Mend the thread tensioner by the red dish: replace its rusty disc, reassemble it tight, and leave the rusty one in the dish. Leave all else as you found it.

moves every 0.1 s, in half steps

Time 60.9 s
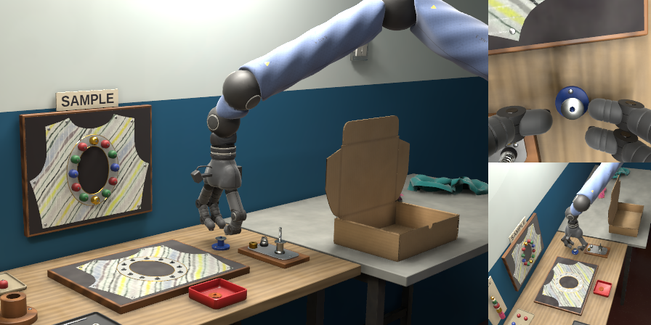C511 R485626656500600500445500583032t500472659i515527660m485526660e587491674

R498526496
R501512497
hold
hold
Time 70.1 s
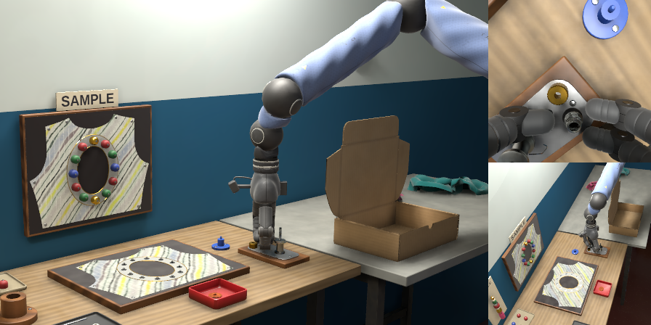C511 R510631650500600500500500600025t500475659i515523660m485523660e599491691

Rt500503500i500495500m500495500
Rt500503500i500495500m500495500
Rt500503500i500495500m500495500
Rt500504500i500495500m500495500
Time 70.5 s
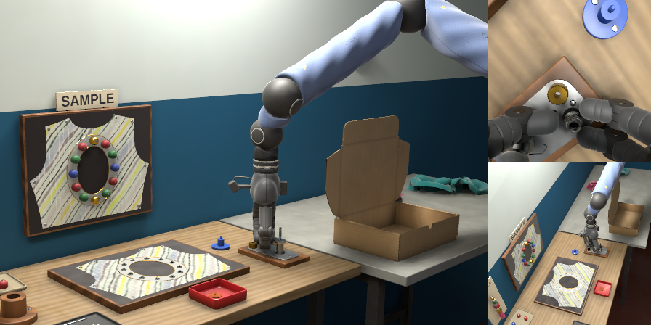C511 R510631650500600500500500600016t500479659i515518660m485517660e599491691

Rt500504500i500495500m500495500
Rt500504500i500495500m500495500
Rt500504500i500495500m500495500
Rt500504500i500495500m500494500
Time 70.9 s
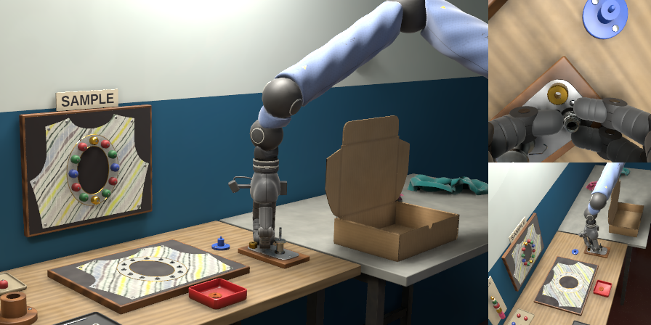C511 R510631650500600500500500600007t500483659i515513660m485512661e599491691

Rt500501499i500499499m500499499
Rt500503497i500498498m500498497
hold
R501496497
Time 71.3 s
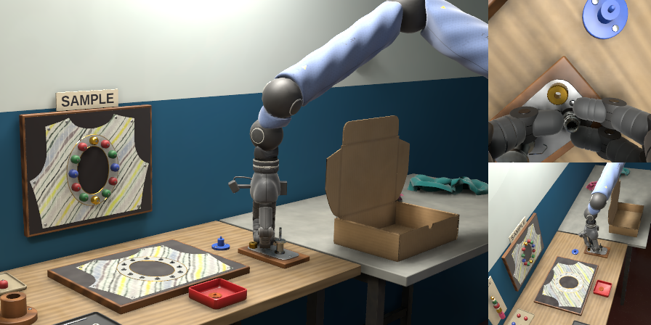C511 R510631650500600500500500600007t500483659i515513660m485512660e599491691

R501490497
R501482497
R501470497
R501460497500498500500
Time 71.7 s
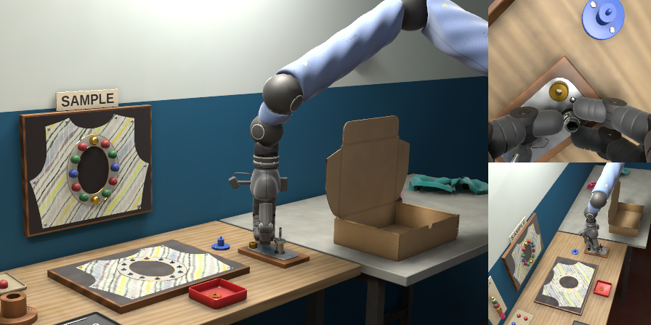C511 R510628650500600500500500600007t500483658i515513660m485512660e600489691

R501452497500494500500
R501450497500486500500
R502452495500476500500
R504458491502468499500
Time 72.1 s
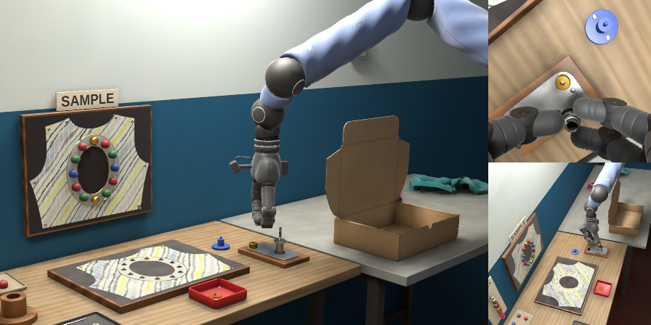C511 R510618649500600500490500599007t500483658i515513660m485512660e603483690

R510464484502466499500e508466477
R516472476500464500500e508470480
R520482469499464498500
R523490466499466498500
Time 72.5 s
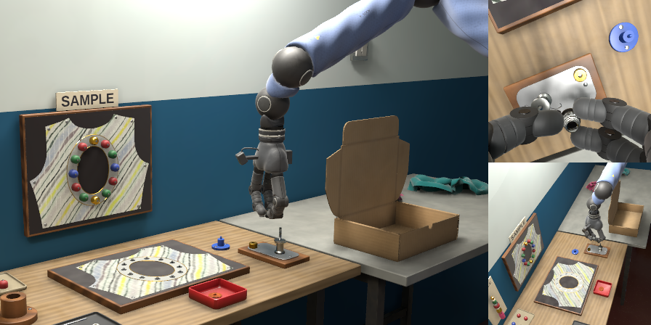C511 R513612645500600500464500593007t500483658i515513660m485512660e605476685

R524498465500466500500
R523502466500466500500
R519508472500474500500
R514510479500484500500
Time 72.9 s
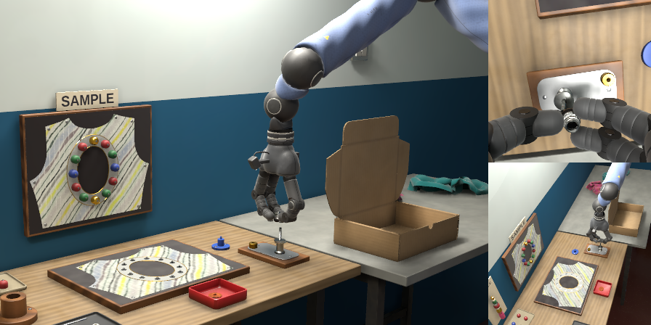C511 R517613638500600501444500583007t500483658i515513660m485512660e606473683

R508508489
hold
hold
hold
R500498496
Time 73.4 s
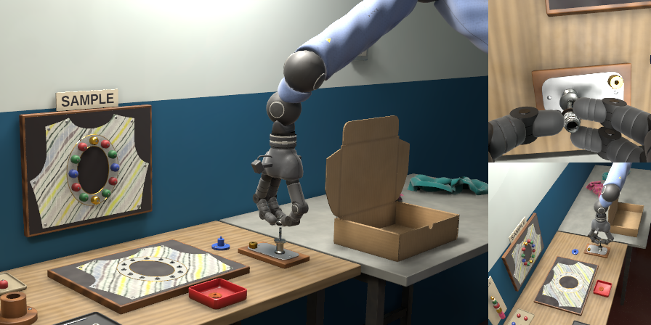C511 R518614637500600500441500581007t500483658i515513660m485512660e606473683

R498500496
R498504496
R501508497t500502499i500497498m500498499
R501512497
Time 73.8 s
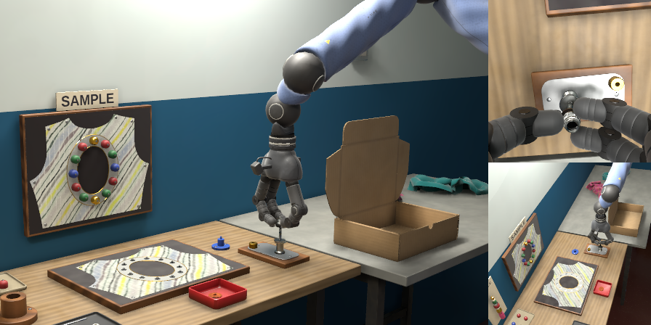C511 R518616637500600500441500581007t500483658i515512660m485512660e605474682

R501516497
R501522497
R501526497
R501524497
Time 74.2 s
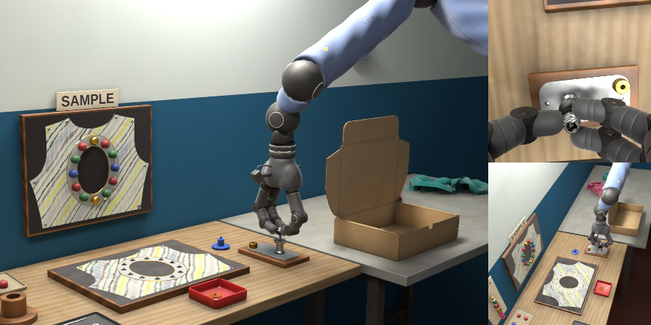C511 R518621637500600500441500581006t500483658i515511659m485512660e603477683

R501516497
R501508497
hold
hold
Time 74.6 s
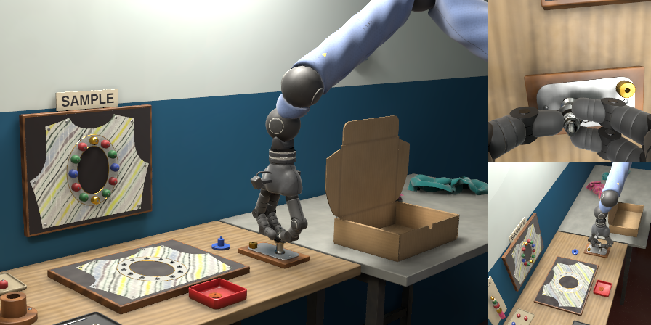C511 R518623637500600500441500581006t500483658i515511659m485512660e602479684

hold
R499496498t500501500i500499500
R499494498t500500499i500499500m500499500
Rt500498500i500502500m500502500
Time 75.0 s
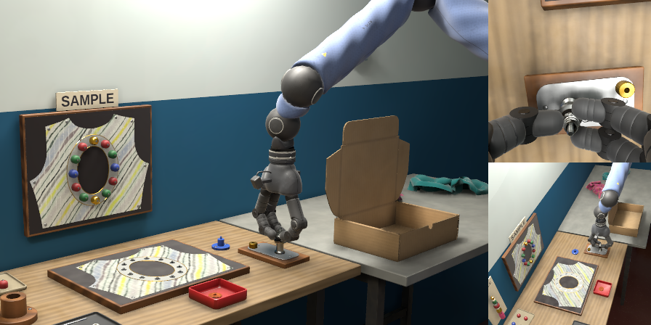C511 R518623637500600500441500581006t500483658i515511659m485512660e602479684

R501494497t500497500i500503500m500503500
R501488497t500496500i500505500m500505500
R501478497t500493500i500510500m500510500
R501468497t500492501i500512501m500512500
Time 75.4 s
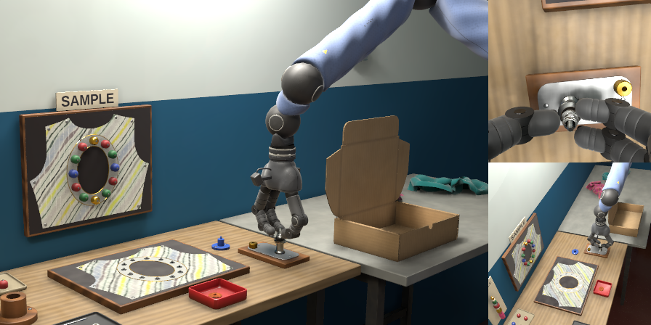C511 R518621637500600500441500581016t500478658i515516659m485517660e603477683

R496462500t500494500i500510501
R473462514500508500500m500505500
R450474529500518500500e485508490
R435502536500528500500e468528490
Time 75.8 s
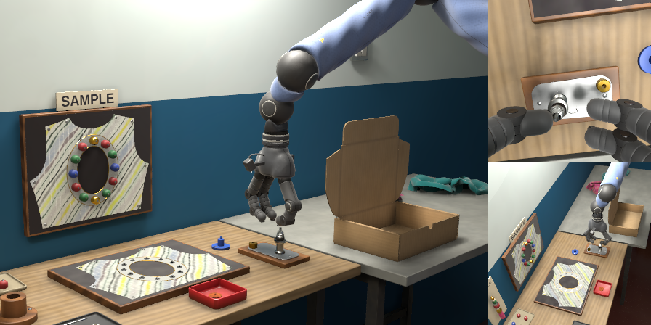C511 R513614641500600500447500585031t500472658i515526660m485526660e603475682

R439528534500532500500
R460544523500528500500
R484548508501520502500
R499530498
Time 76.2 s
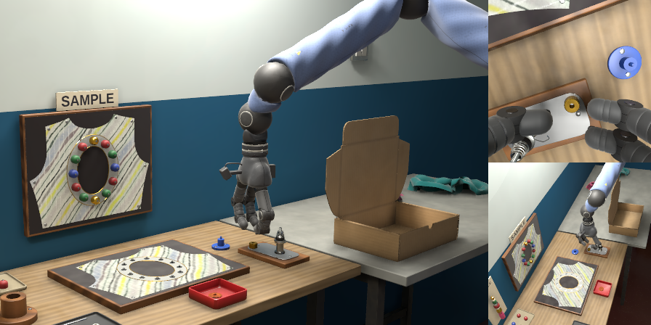C511 R503622646501600499464501593032t500472658i515526660m485526660e597484683

R503508496501504502500
hold
hold
R502518499
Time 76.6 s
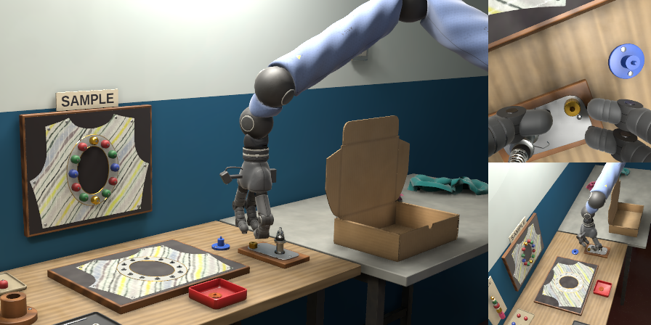C511 R504624646500600500466500594032t500472658i515526660m485526660e596485683

R502536499
R501538497
R499524498
R501510497
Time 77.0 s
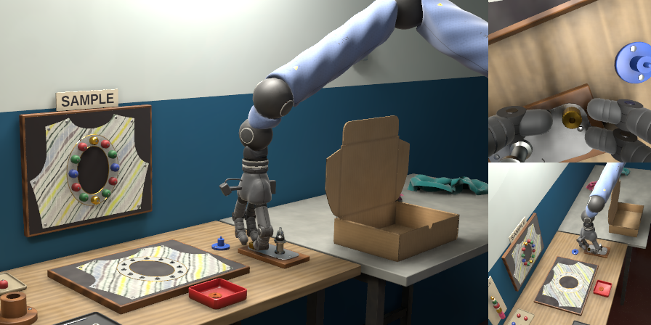C511 R504631646500600500466500594032t500472658i515526660m485526660e594489684

hold
hold
R501498497
Rt500505500i500496500m500496500
Rt500506500i500495500m500495500
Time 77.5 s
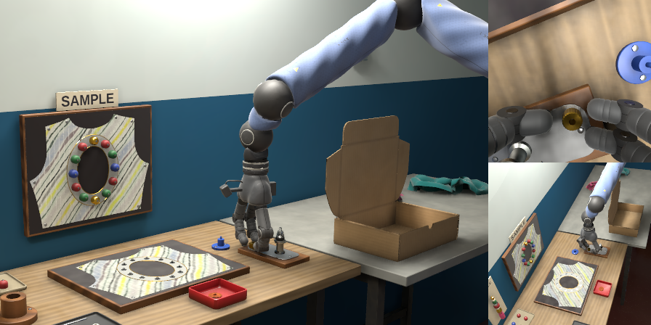C511 R504631646500600500466500594030t500473658i515526660m485526660e594490684

Ri500495500
Rt500503500i500495500m500495500
Rt500502500i500495500m500495500
Rt500502500i500495500m500495500
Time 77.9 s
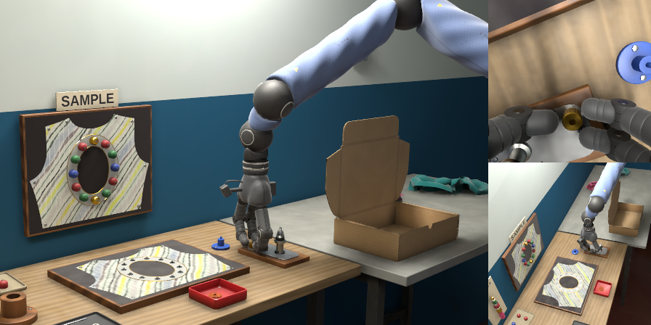C511 R504631646500600500466500594019t500478658i515520660m485520660e594490684

R501498497t500503500i500500499m500495500
Rt500504500i500501499m500495500
Rt500504500m500495500
R501498497502500499500t500504500m500495500
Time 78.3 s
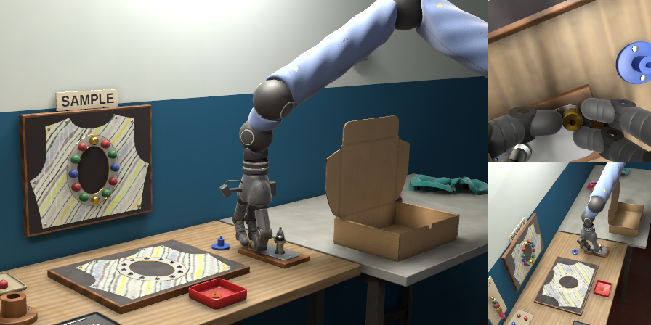C511 R504631646500600500466500594013t500482659i515520660m485514660e594490684

Rt500501500m500499500
Rt500500499i500498499
Rm500499499
R501492497t500501499
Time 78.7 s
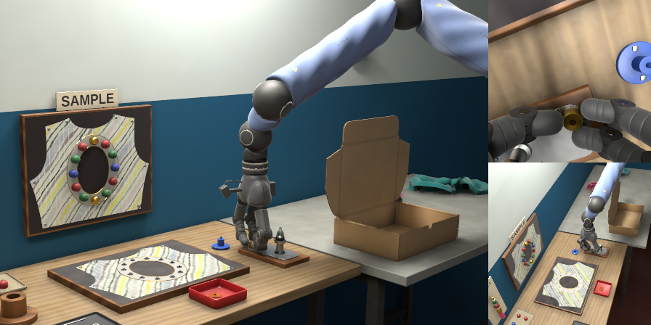C511 R504631646500600500466500594011t500482658i515519659m485513660e593490684

R501482497
R501466497i500499500
R501452497500498500500
R503434496500490500500
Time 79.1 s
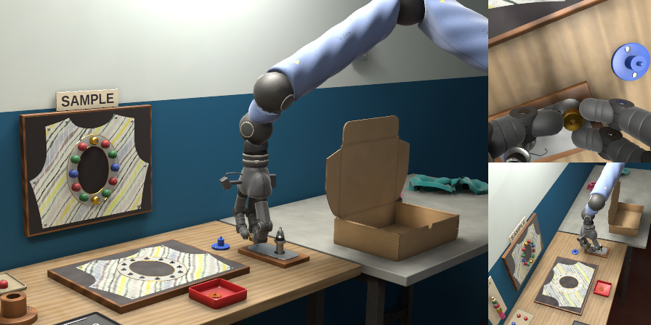C511 R504625646500600500465500594010t500483658i515518659m485513660e596486683

R508426494500482500500
R529436482500478500500
R549456469500474500500m500498499
R560480464500474500500
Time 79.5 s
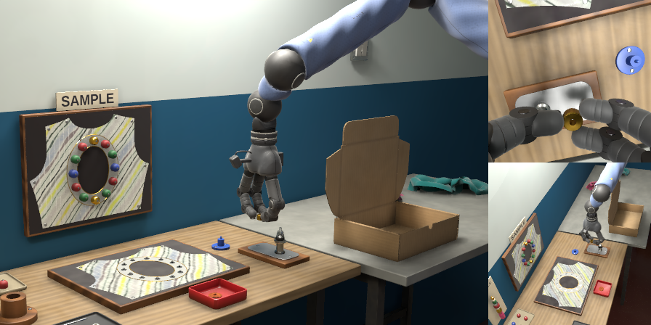C511 R509613642500600500451500587010t500483658i515518659m485513660e603476682

R555500467499478498500e518482500
R539512475499486498500e504496500
R521516484
R510510493500498500500
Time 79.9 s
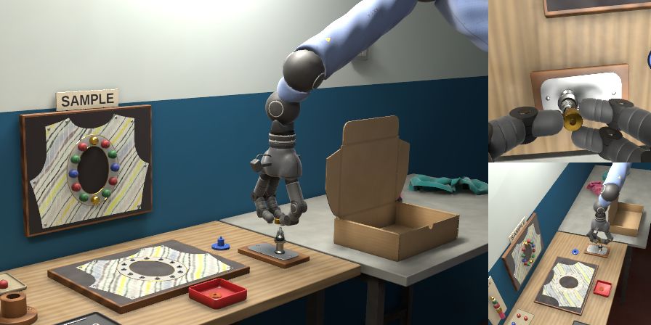C511 R518615638500600500442500581010t500483658i515518659m485513660e605473683

hold
hold
hold
R502500495
hold
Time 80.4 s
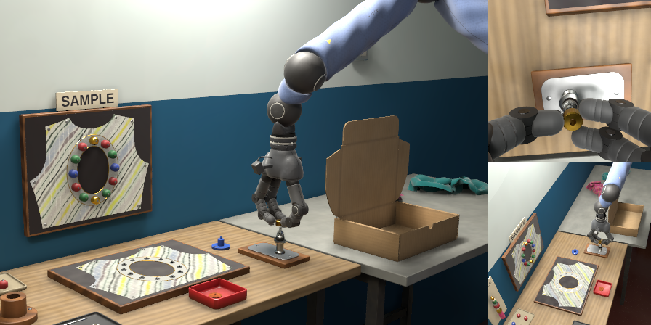C511 R518615637500600500441500581010t500483658i515518659m485513660e605474683

R502504495
R500506496
R501508497
R501508497
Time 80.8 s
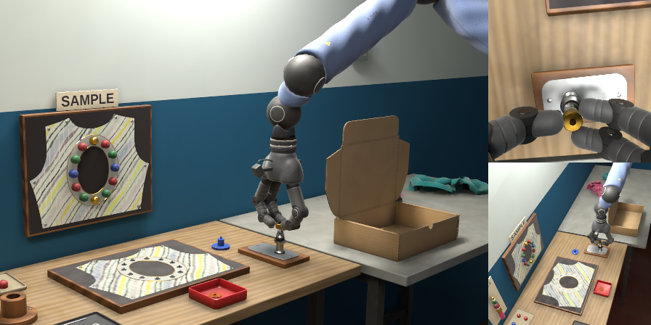C511 R518617637500600500441500581010t500483658i515518659m485513660e605475683

R501506497
hold
hold
R501498497500504500500t500502499i500498500m500497499
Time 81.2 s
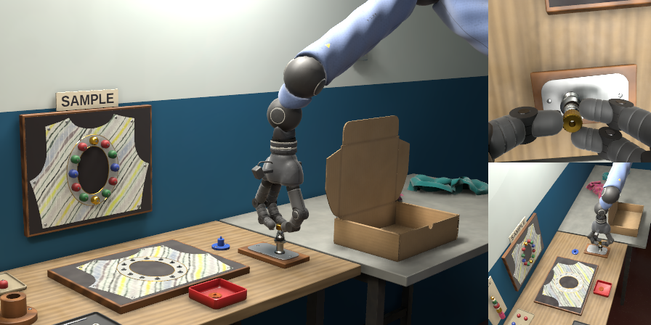C511 R519618637500600500442500581010t500483658i515518659m485513659e604475683

R501498497500514500500t500503499
R498500496502548499500t500504499m500496499
R498500496502584499500t500501500i500501500m500498499
R496500497500602500500t500501500i500501500
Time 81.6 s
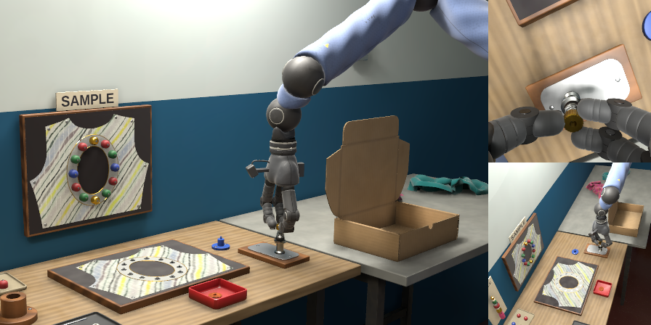C511 R519618637500600500471500596008t500484658i515516659m485513659e604479686

R497500499500604500500t500501500i500499500m500497499e493538529
R497498499500604500500t500502499m500496499
R497500499502602499500t500503499
R498500501502602499500i500499499m500496498
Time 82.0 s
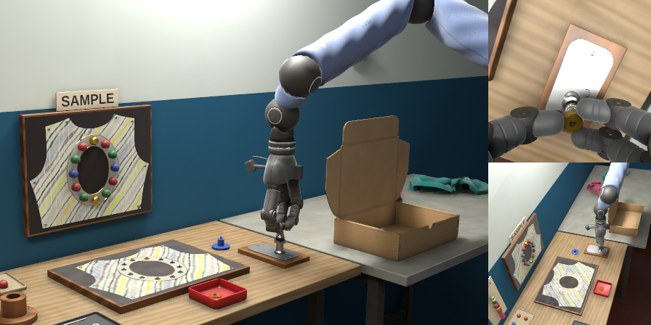C511 R518618637500600500553500585008t500484658i515516659m485512659e603486692

R498500501502602499500t500504499i500498499m500495498e493536522
R500500500501602502500
R500500500501600502500
R501500502502600499500e494536519
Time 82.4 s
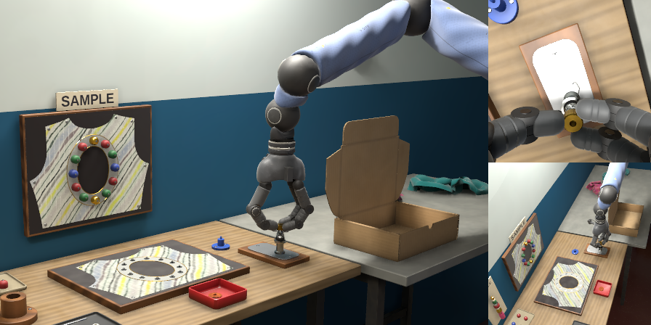C511 R518618637500600500596500526007t500484658i515515659m485512659e602493697

R501500502502600499500
R500500500502600499500
R503500501500600500500e496534518
R503500501500600500500
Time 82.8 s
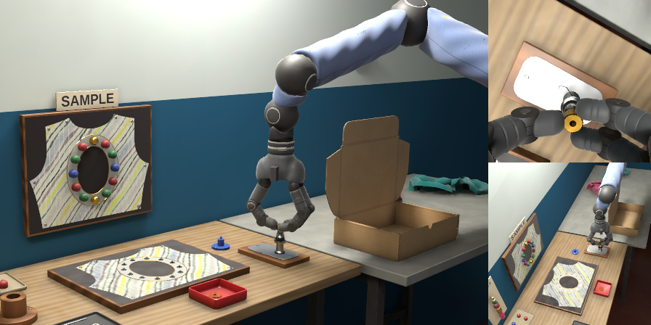C511 R518618638500600500589500454007t500484658i515515659m485512659e602500700

R503500501502600499500
R503500501502600499500e496532514
R504500500503600501500
R504500498501600502500
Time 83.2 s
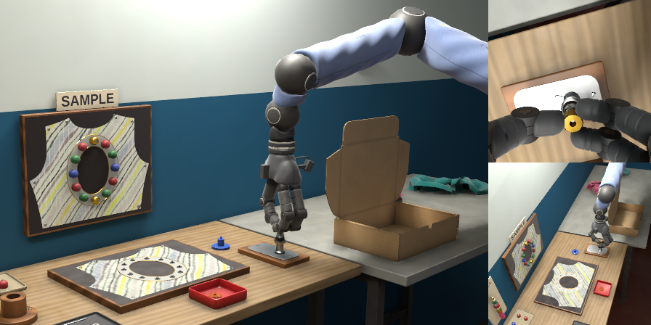C511 R518618638500600500535500406007t500484658i515515659m485512659e601505703

R504500498500600500500e498528513
R504500498500600500500
R505500497502598499500
R505500497502594499500e497520506
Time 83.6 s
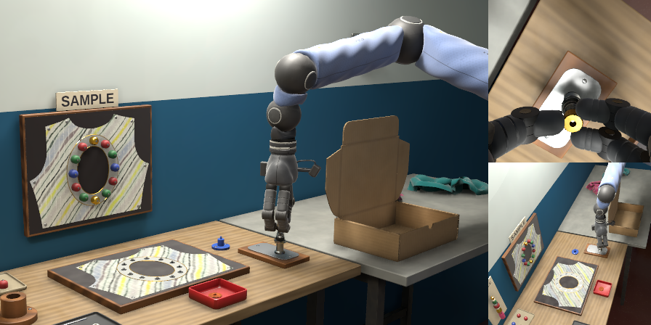C511 R519618638500600500463500407007t500484658i515515659m485512659e601511706

R504502498500590500500e500490496
R503500496500592500500e501492497
R504500495500596500500
R503500496500596500500e497522506
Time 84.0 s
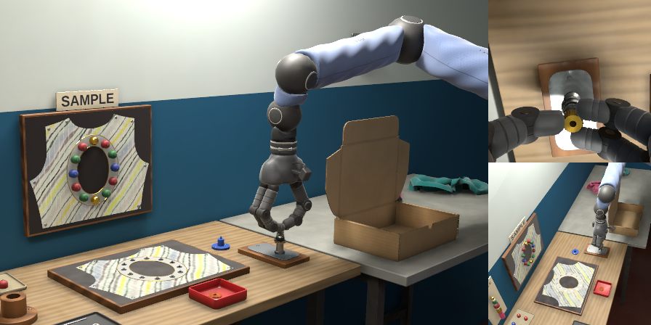C511 R519618638500600500412500452007t500484658i515515659m485512659e601511706

R503500496500592500500e497496495
R502500495502590499500e499488494
R502500495502592499500
R500500496501594502500e497522506
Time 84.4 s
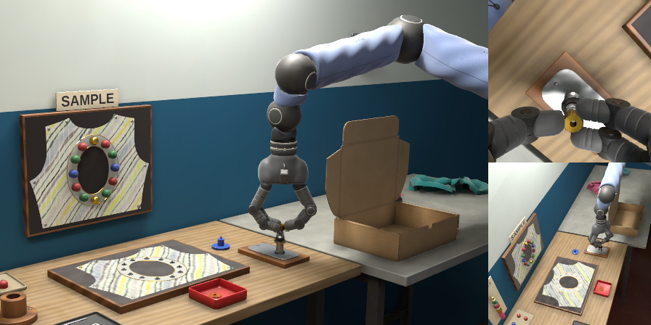C511 R519618638501600500402501518007t500484658i515515659m485512659e601511705

R501500497501566502500
R501500497500528500500
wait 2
Rt500501501i500500501m500498501
Rt500490510i500509509m500508509
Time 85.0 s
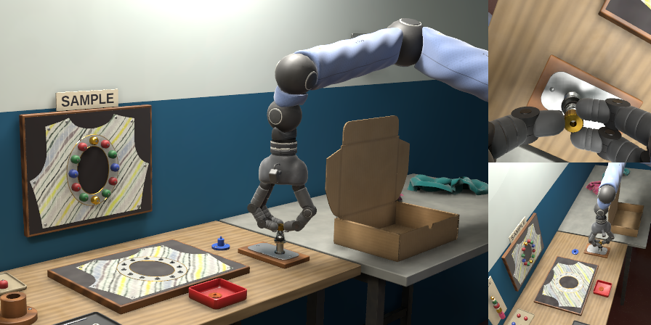C511 R519618637500600500408500538007t500484658i515515659m485512659e600512706

Rt500465521i500539522m500538522
Rt500435519i500563520m500565520
Rt500440509i500559510m500564510
Rt500458498m500545497
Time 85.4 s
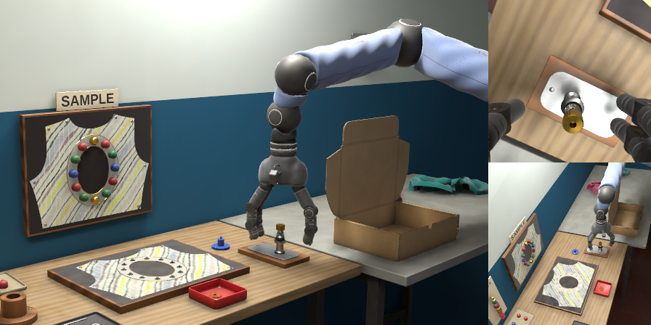C511 R519618638500600500407500538120t500428681i515571682m485570683e600513706

Rt500482496i500515497
Rt500492498i500509498
hold
Rt500497499i500504499
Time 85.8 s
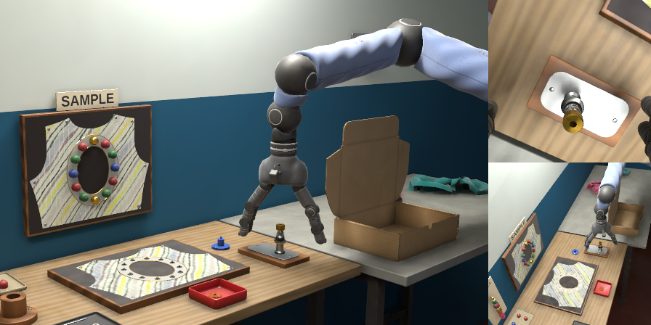C511 R519618638500600500407500538152t500409677i515589679m485590678e600513706

R501496497500498500500t500506500i500494500m500494500
R501496497500494500500t500512500i500489500m500488500e499488494
R501496497500480500500i500490500m500488500e504464486
R502494499500446500500t500509499i500491499m500489499e506458486
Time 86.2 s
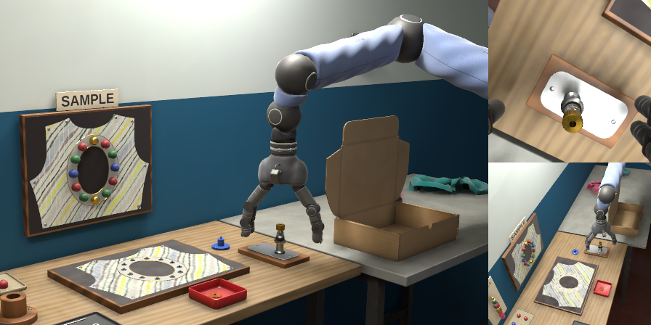C511 R519618638501600500405500531138t500419677i515580679m485579679e601509705

R502494499500418500500t500507499i500490499m500489499
R500496500500406500500t500506499i500490499m500489499e504474491
R498496501500404500500t500506500i500489500m500488500
R499494498500404500500t500507500i500488500m500487500e505474488
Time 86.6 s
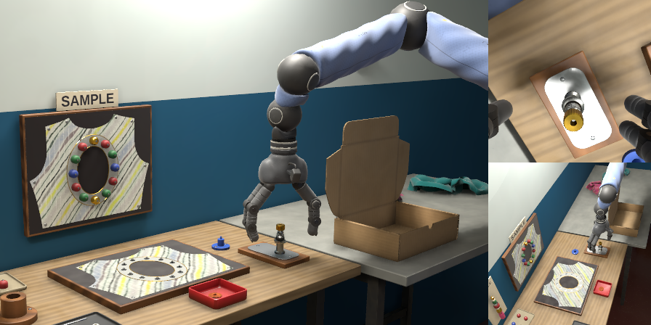C511 R519618638500600500403500476120t500426676i515569678m485567678e602502702

R500496500500404500500t500508500i500488500m500487500
R500496500500402500500t500509500i500488500m500487500e504472486
R500496500500402500500t500509500i500488500m500487500
R499494498500404500500t500509500i500488500m500487500e501474484
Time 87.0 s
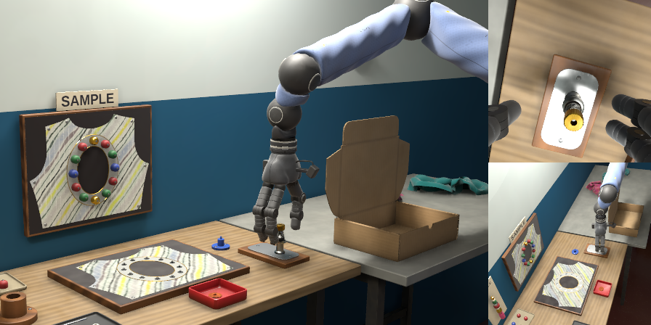C511 R519617638500600501451501413093t500437677i515553678m485550678e603495699

R498496496499408498500t500509500i500488500m500488500e498490492
R496496497500412500500t500509500i500488500m500488500
R498498496500410500500t500509500i500488500m500488500
R498496496500404500500t500512500i500488500m500489500e502476483
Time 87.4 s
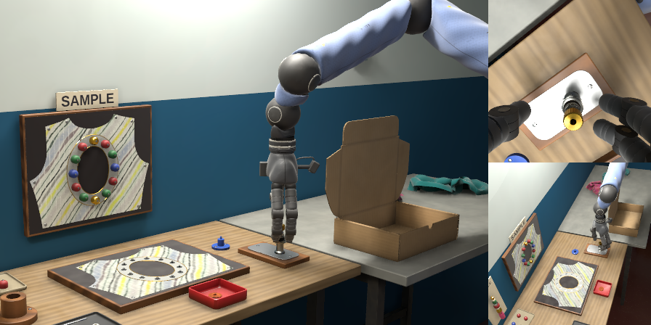C511 R518617638500600500517500401068t500447677i515539678m485536678e603491696

R500494496500400500500t500512500i500488500m500489500
R498494496500400500500t500512500i500488500m500489500e501470477
R501496497500398500500t500512500i500488500m500490500
R500496496500398500500t500512500i500495500m500496500e500470475
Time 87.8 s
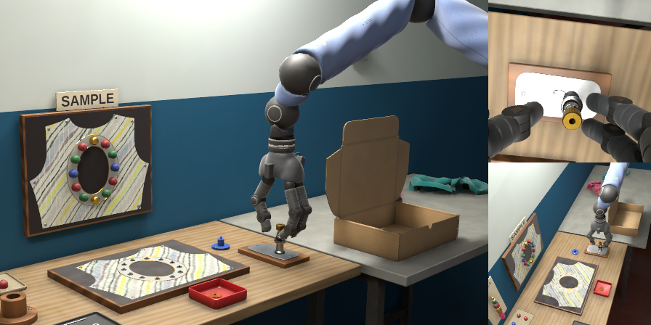C511 R518617638500600500579500439040t500462677i515525678m485523678e604484691

R500496496500398500500t500512500i500495500m500496500
R500494496500398500500t500512500i500496500e500468470
R500496496499398498500t500501500i500498500m500499500
R500494496500398500500t500504498i500493498m500494499e501470468
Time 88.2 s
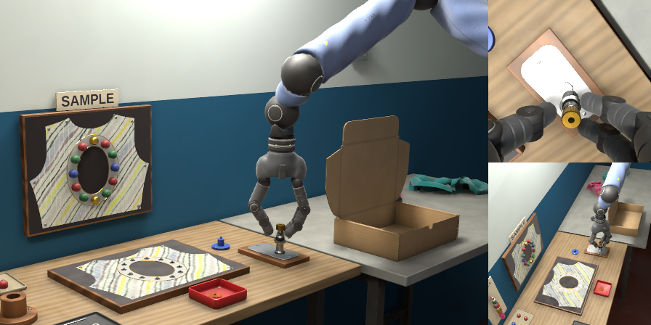C511 R518616638500600500600500501023t500474677i515520678m485520678e604477685

R502496495498398501500t500501500i500499500m500500501
R502494495498398501500t500508498i500496499m500497499e503470467
R503494496500398500500t500500501i500502501m500502501
R503494496500398500500t500499500i500501500m500501500
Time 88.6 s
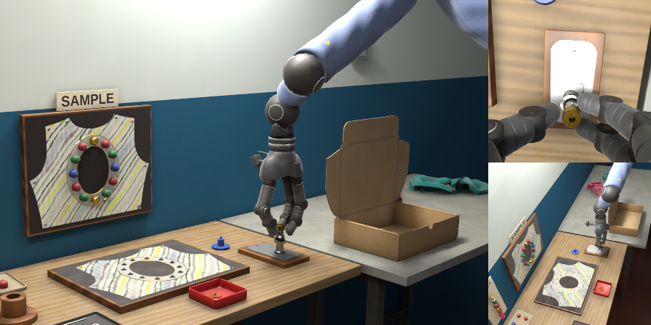C511 R518616637500600500565500576016t500478675i515517678m485517678e605470677

R503496496500396500500t500503499i500497499m500497499e500472462
R504496498500394500500t500503500i500501500m500501500
R504496495500392500500t500504499i500497499m500497499
R504496498500392500500t500507498i500495498m500495498e499472455
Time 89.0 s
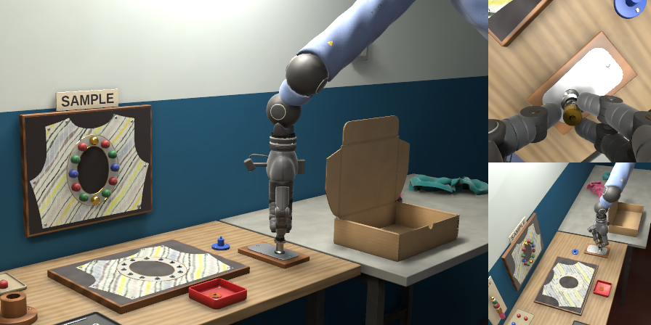C511 R519616637500600501493499600015t500480675i515517677m485517677e606463668

R502494499500392500500t500500501i500502501m500502501
R502494499500398500500
R502496499500434500500t500497502i500505501
R502496499499474498500i500502501
